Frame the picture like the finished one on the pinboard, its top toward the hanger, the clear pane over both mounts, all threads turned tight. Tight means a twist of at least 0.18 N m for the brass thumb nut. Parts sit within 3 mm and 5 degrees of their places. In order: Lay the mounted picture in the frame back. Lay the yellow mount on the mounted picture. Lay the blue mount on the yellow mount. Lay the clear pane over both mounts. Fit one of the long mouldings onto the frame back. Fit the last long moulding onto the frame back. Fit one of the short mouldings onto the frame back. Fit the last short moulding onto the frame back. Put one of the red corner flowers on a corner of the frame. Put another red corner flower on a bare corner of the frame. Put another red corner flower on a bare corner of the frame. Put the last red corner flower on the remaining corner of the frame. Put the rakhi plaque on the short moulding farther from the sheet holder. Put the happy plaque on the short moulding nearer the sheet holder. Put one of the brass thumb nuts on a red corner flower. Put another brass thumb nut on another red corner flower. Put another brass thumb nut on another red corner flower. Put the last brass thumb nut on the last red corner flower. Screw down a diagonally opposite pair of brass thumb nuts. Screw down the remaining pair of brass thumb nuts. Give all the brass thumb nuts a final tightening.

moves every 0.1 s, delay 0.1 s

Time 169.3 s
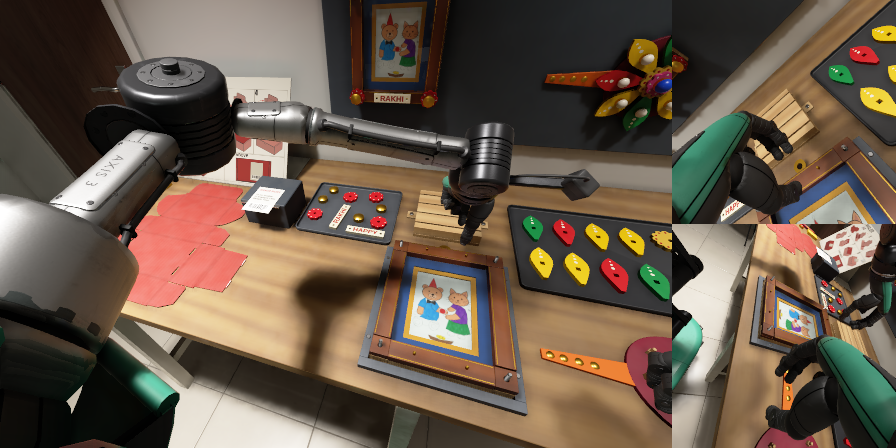C542 R581592268499600500423500563035t515522624i524572625m507572625r490540566l479539560e612537173 L547593341500600500462500407034t515478624i523429625m506429626r490460566l478461559e453529322 E530535

B487534427
B486537421
B487538419
B487537419
B487535423
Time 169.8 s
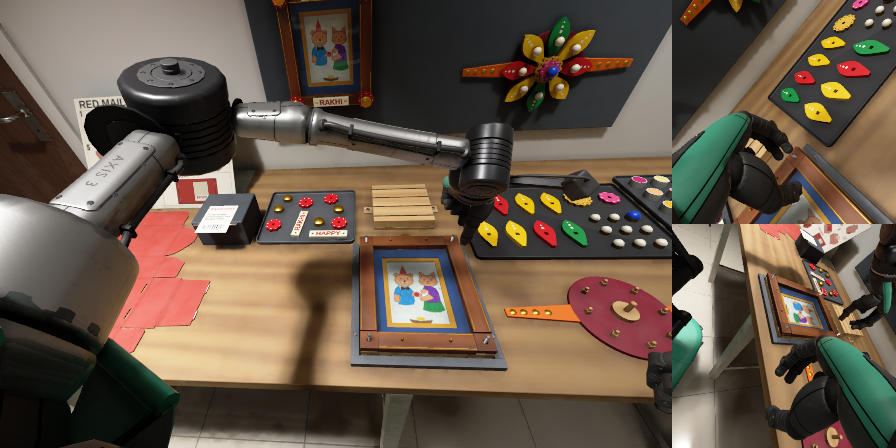C542 R581592268500600500423500563035t515522624i524572625m507572625r490540566l479539560e615537176 L547593341500600500462500407034t515478624i523429625m506429626r490460566l478461559e453529321 E530535

B488532429
B489528439
B491523450
B493517463
B496510478
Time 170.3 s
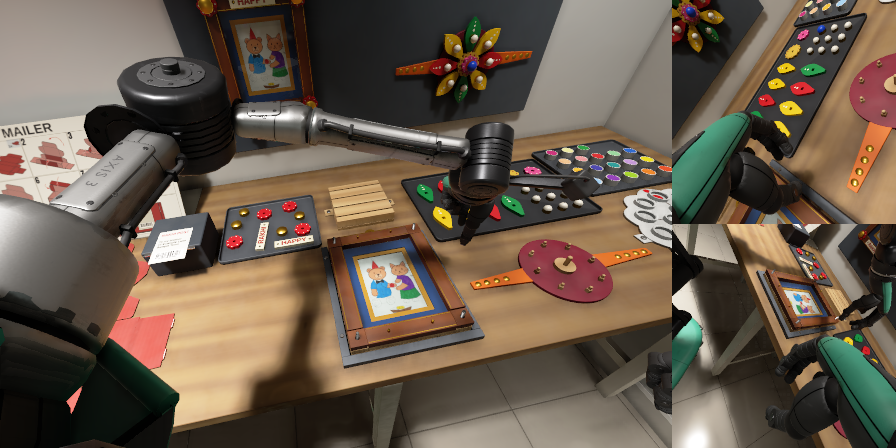C542 R581592268500600500423500563035t515522624i524572625m507572625r490540566l479539560e613537173 L548593341500600501462500407034t515478624i523429625m506429626r490460566l478461559e454529322 E530535

hold
hold
hold
hold
hold
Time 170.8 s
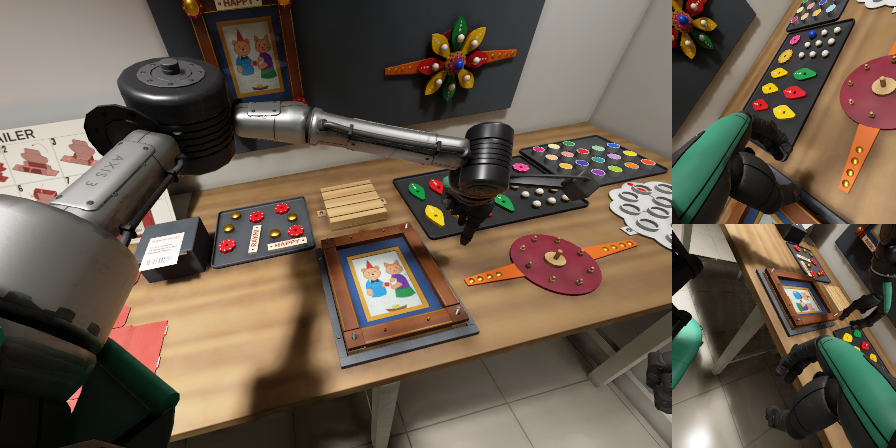C542 R581592268499600500423500563035t515522624i524572625m507572625r490540566l479539560e612537173 L547593341500600500462500407034t515478624i523429625m506429626r490460566l478461559e453529322 E530535

hold
Lt500502500i500497501m500502499
Lt500511502i498486503m499514489
Lt500524501i496476501m499524472
Lt500529499i493472498m500522461
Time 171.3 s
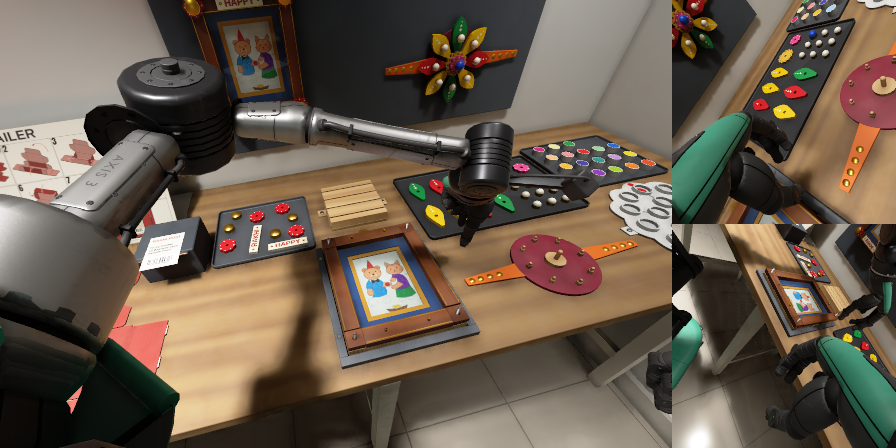C542 R581592268500600500423500563035t515522624i524572625m507572625r490540566l479539560e612537173 L547593341500600500462500407040t515484626i522419628m505439619r490460566l478461559e454529322 E530535

Lt500523497i494480496m501512466
Lt500513497
Lm500502492
Lm500500494
R500500501 L499500500t500498500i499502500
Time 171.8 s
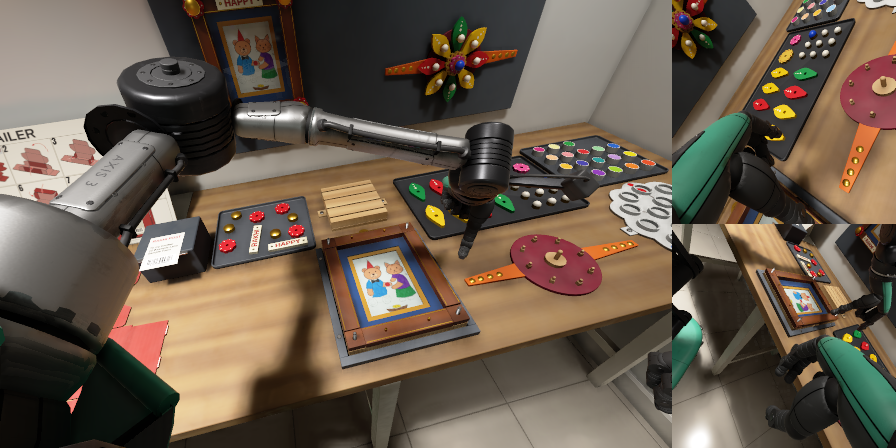C542 R581592268500600500423500563035t515522624i524572625m507572625r490540566l479539560e612537173 L547593341500600500462500407070t515512623i516398625m506457578r490460566l478461559e454529322 E530535

R498499510500497500500 L490500505500501500500t500493501i499507500
R496499523500492500500 L477500513500503500500t500488501i499511500
R494499533500489500500 L462501523500504500500t500487500
R493500537500488500500 L451502529500506500500t500487494i500510491e450501498
R494499538500488500500 L445502531500506500500t500487486i501512483e445501494
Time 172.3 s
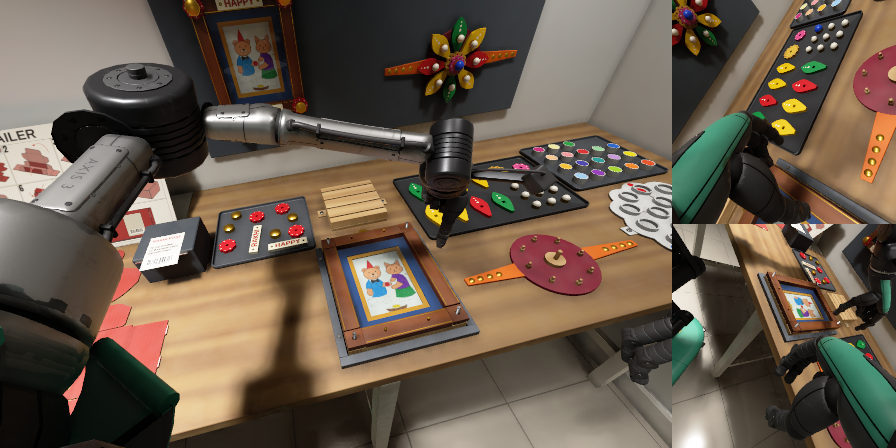C542 R580592277499600500416500555035t515522624i524572625m507572625r490540566l479539560e614537183 L537593347500600501458501409050t515498624i515410625m506456574r490460566l478461559e445529322 E530535

R494499537501487500500 L444500531500507500500t501489484i502510484e444501489
R494498536501487500500 L445500531500507500500t501493489i501502492e448504486
R494499536501488499500 L445501531500507500500t500495494i500503497e451504483
R494501536500488499500 L444503531499506500500t500497500i500502500e456507482
R494499538500488500500 L444501533499506500500t500500499i500500499e461505481
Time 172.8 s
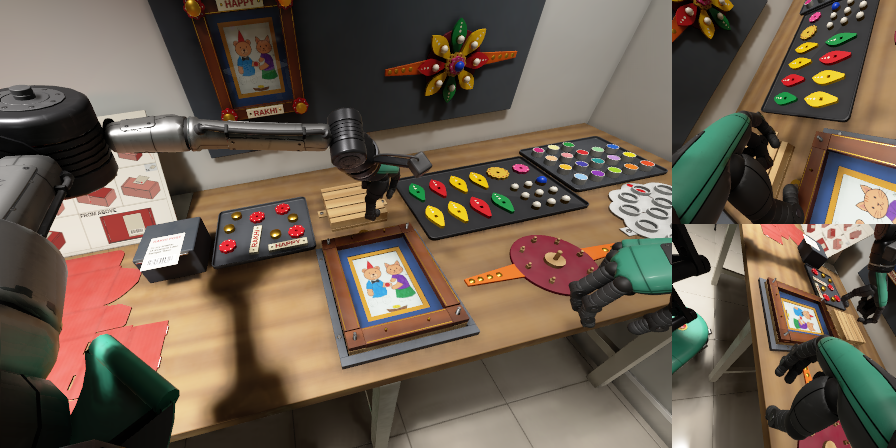C542 R577592296500600500406500535035t515522624i524572625m507572625r490540566l479539560e615537207 L510595362500600501448501415029t516483607i516423608m506456574r490460566l478461559e419531317 E530535

R494499537500488500500 L445501533500506500500t500498499i500502499
R494499536501488500500 L445501532500507500500t500492497i501508497m500500498r500500498l501500499
R494500535501488500500 L445501531500507500500t500499500i500501500m501500500r500500501l501500501
R495499534501489500500 L444501531500507500500i500499501m500500501r500500501l500500501
R496499523500492499500 L444502532500507500500m500500501r500500501l500500501
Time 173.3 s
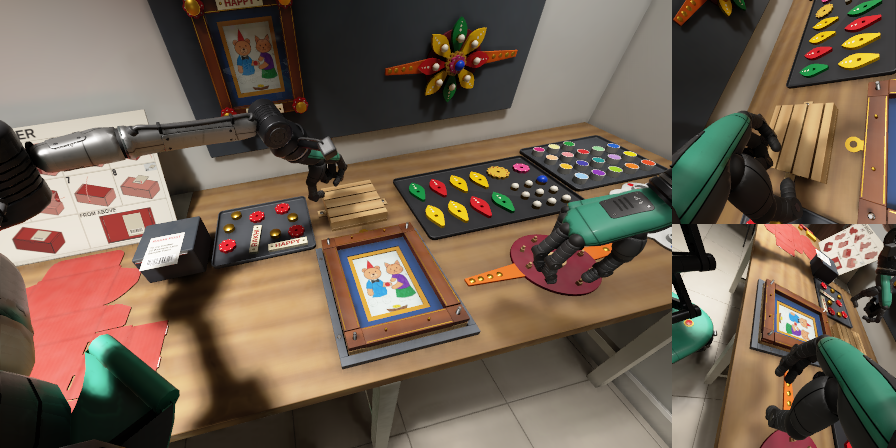C542 R574592314499600500401499515035t515522624i524572625m507572625r490540566l479539560e607539230 L482595378500600500438500421023t516479606i517427607m506456574r490460566l479461559e402534308 E530535

R499500510 L445501532500507500500
L446503530501506500500
L450505528501506500500e499501499
L461516521500505501500
L478526514
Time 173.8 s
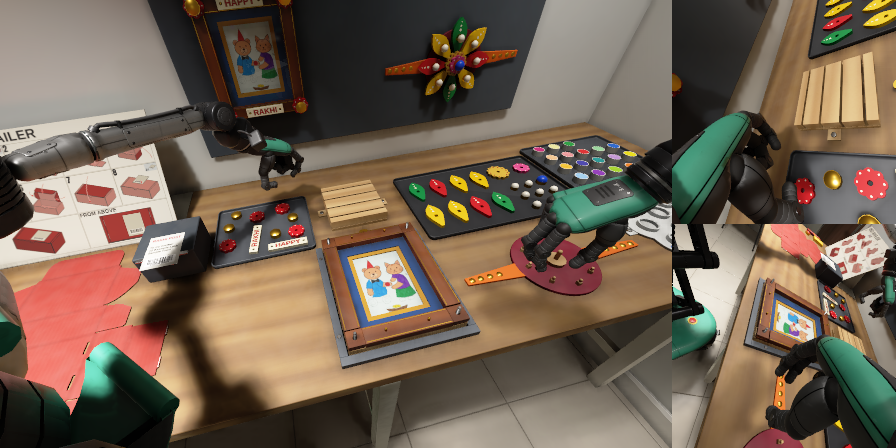C542 R573591319500600500400500510035t515522624i524572625m507572625r490540566l479539560e602539237 L456597393501600500430501428026t516481607i516425608m506456574r490460566l479461560e398536305 E530535

L491534505500502501500
L498532501
L500521499501500500500
L501509499
hold
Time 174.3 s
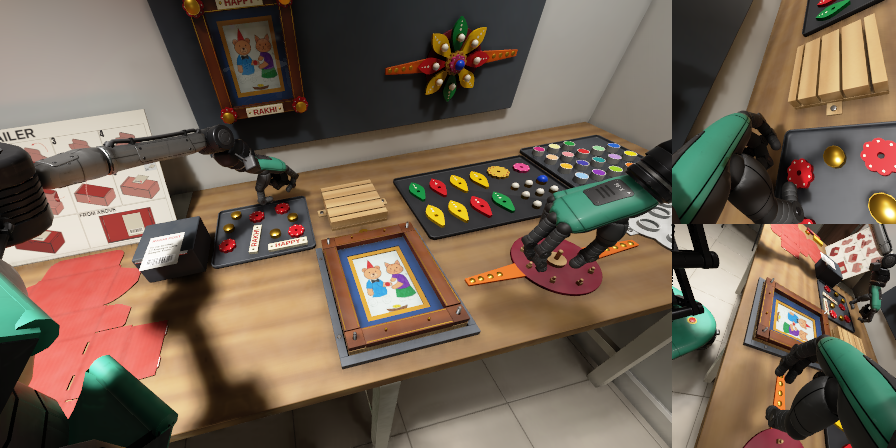C542 R573591318500600500400500510035t515522624i524572625m507572625r490540566l479539560e602539237 L452610395501600500429500430026t516482607i516425608m506456574r490460566l479461560e401539307 E530535

hold
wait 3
L501499500
hold
hold
hold
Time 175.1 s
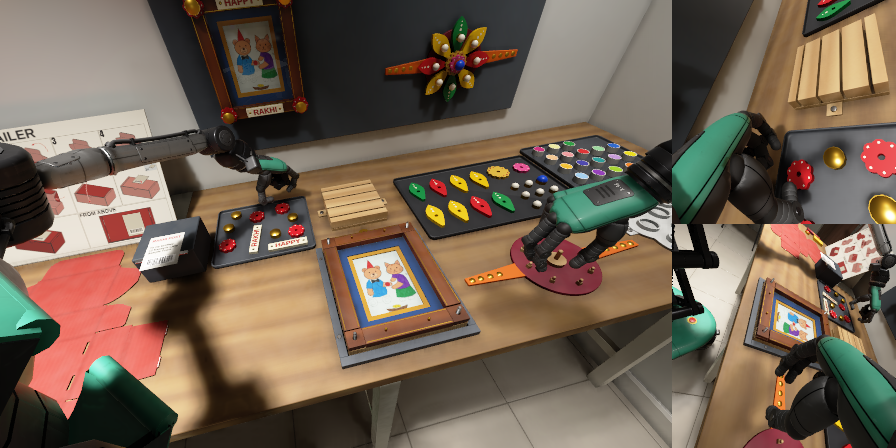C542 R573591318500600500400500510035t515522624i524572625m507572625r490540566l479539560e602539237 L453610395501600500429500430026t516482607i516425608m506456574r490460566l479461560e401539307 E530535

L499508499500499500500
L499516499500498500500
L499522499500497500500
L499521500
L499517500
L500512500
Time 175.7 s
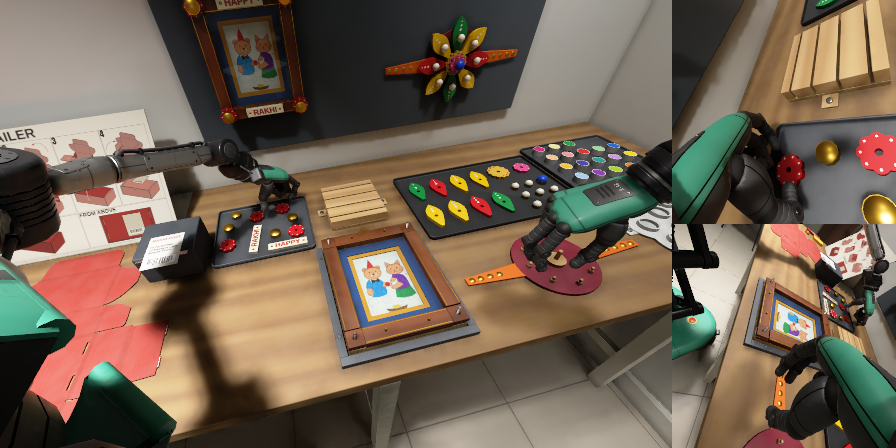C542 R573591318500600500400500510035t515522624i524572625m507572625r490540566l479539560e602539237 L452618395501600500431500428026t516482607i516425608m506456574r490460566l479461560e402541308 E530535

L501506500
L500502500
hold
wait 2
Lt500497500i500503500
Lt501495500i501505500
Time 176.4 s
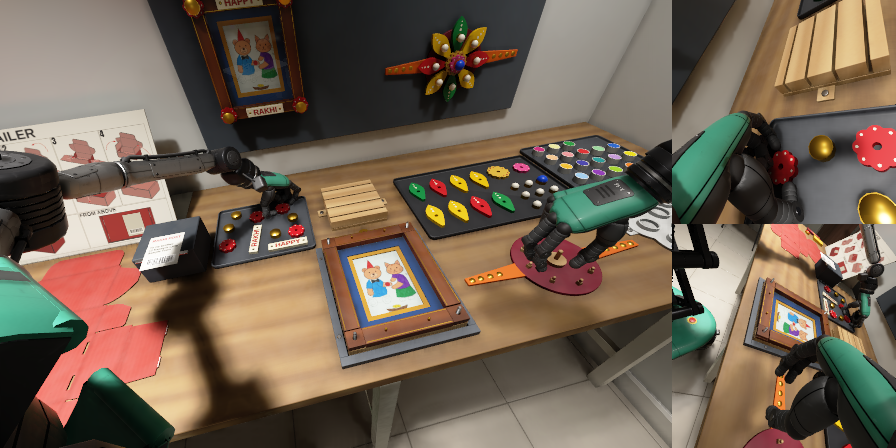C542 R573591318500600500400500510035t515522624i524572625m507572625r490540566l479539560e602539237 L452621395501600500431500428026t516481607i516425608m506456574r490460566l479461560e403542308 E530535

Li501505500
Li501505500
Lt500501499i500502499r500500499
Lt499499498i500503498m500500497r500500497l500500497
L500497500l501500497
